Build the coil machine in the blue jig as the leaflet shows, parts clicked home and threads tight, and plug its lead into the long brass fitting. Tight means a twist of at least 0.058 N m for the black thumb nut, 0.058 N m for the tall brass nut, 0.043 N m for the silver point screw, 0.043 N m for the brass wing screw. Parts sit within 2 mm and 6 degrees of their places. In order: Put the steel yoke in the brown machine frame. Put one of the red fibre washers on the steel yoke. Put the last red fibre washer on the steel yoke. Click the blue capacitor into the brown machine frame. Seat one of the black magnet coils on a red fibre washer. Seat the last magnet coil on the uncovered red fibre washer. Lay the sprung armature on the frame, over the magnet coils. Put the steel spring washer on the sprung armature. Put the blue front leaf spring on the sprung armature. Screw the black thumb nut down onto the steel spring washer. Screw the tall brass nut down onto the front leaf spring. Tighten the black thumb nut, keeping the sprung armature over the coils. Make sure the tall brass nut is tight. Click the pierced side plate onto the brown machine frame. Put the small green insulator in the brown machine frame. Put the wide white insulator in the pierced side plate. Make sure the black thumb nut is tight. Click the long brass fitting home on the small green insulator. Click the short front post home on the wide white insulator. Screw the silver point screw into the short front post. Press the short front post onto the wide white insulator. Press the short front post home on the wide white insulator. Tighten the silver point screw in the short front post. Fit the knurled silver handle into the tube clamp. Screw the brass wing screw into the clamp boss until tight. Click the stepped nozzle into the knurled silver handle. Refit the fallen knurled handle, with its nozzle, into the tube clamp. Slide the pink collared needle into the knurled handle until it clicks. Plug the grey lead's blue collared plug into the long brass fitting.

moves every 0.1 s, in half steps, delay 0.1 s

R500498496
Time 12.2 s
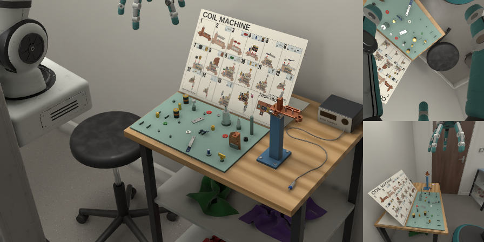C536 R471681625500600500431500572158t500410647i585472647m553573647r447573647l415472647e417566556

B500495500
B500483500
B499467501
B499454501
B499446500
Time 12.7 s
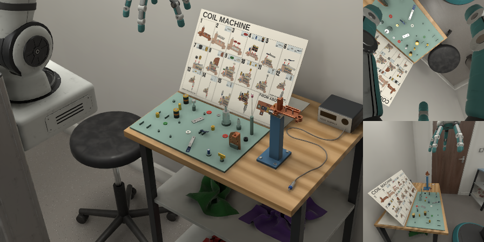C536 R476681619500600499430501572158t500410647i585472647m553573647r447573647l415472647e422566551

B499444500
B499449501
B499459501
B499473500
hold
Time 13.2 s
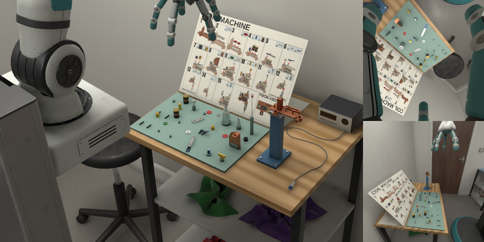C536 R496681598500600500430500572158t500410647i585472647m553573647r447573647l415472647e442566529

hold
hold
hold
hold
hold
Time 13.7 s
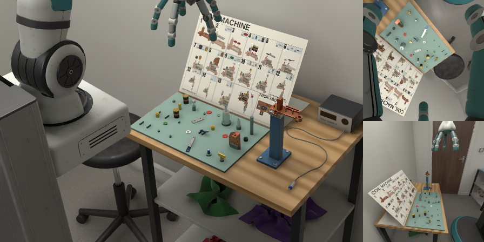C536 R495681599500600500430500572158t500410647i585472647m553573647r447573647l415472647e442566529

hold
hold
hold
R500502496
R500512496e500516500
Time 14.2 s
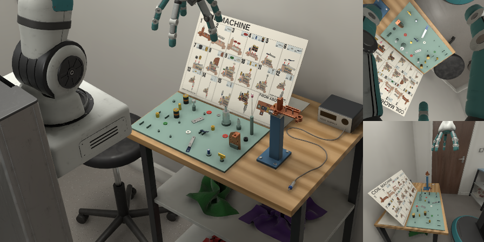C536 R495681599500600500430500572158t500410647i585472647m553573647r447573647l415472647e442566529

R500528496e500532498
R500542496e500542500
R500550496e502544504
R500550496e502544504
R500542496e500542500
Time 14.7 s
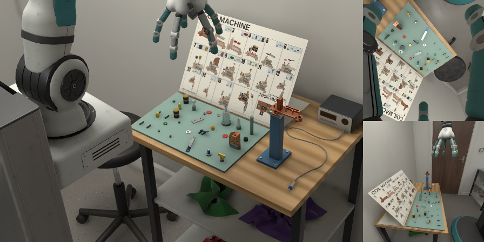C536 R495692599500600500430500572158t500410647i585472647m553573647r447573647l415472647e442576530

R500538496e500542498
R500540496e500542500
R500538496e500542500
R500540498e500542500
R500540498e500542500
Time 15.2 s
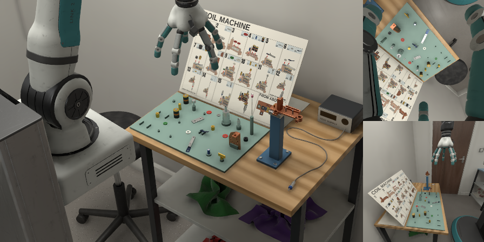C536 R495704599500600500430500572158t500410647i585472647m553573647r447573647l415472647e442587530

R500538496e500542500
R500530496e498540496
R500518496e496532494
hold
hold
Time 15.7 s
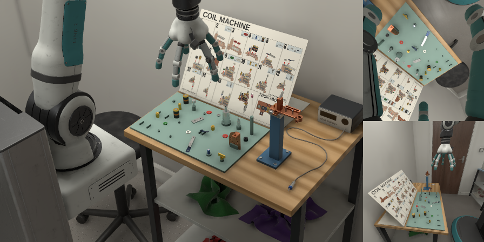C536 R495710599500600500430500572158t500410647i585472647m553573647r447573647l415472647e442596529

hold
hold
hold
Ri501500499l499500499
Ri508498496l492498496
Ri516495491l484495491
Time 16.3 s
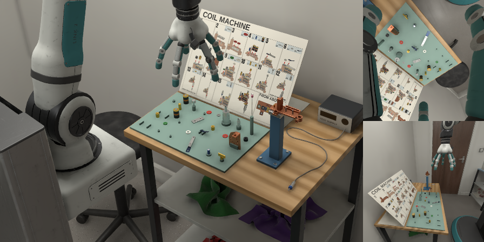C536 R495711599500600500430500572158t500410647i586472646m553573647r447573647l414472646e442596529

Ri520493489l480493489
Ri518494488l482494488
Ri513496490l487496490
Ri505498495l495498495
Ri503499498l497499498
Ri504499496l496499496
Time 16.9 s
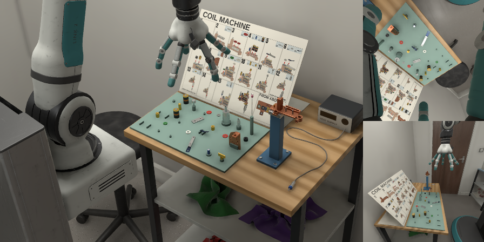C536 R495711599500600500430500572158t500410647i608465633m553573647r447573647l392465633e442596529

R500492496t500503500m498498500r502498500
R500478498t500507500m496495500r504495500
R500478506t500509500i502499498m495492500r505492500l498499498
R501500522500502500500t500510500m494492500r506492500
R502528536500504500500t500509500m494491500r506491500
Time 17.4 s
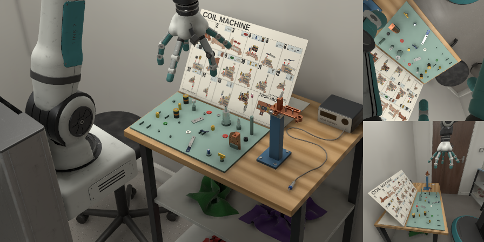C536 R495708600500600500431500572147t500418647i612464629m548566647r452566647l388464629e441596528

R503546544500504500500t500507500m494491500r506491500
R503556542500504500500t500505500m494491500r506491500
R501560540502504500500t500505500m494491500r506491500
R501562540502506500500t500506500m493491500r507491500
R502562538502508500500t500507500m493491500r507491500
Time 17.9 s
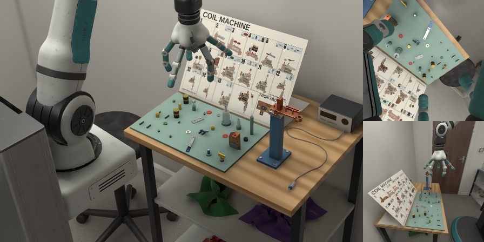C536 R496722612500600499434500575119t500429647i613463629m539553647r461553647l387463629e448601540

R502562538502506500500t500508500m493491500r507491500
R500562538502506500500t500508500m493491500r507491500
R500560538502508500500t500509500m493491500r507491500
R502562538502508500500t500508500m493491498r507491498
R502562536500506500500t500508500m493490494r507490494
